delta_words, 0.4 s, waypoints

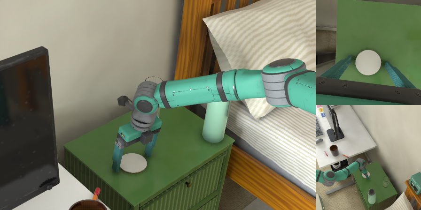R 17 1123 1224, -11 99 13, 77 0 64, 116. Camera 1139, 5 59 80, 100 -9 0

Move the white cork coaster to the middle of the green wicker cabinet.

R down 1 close 30
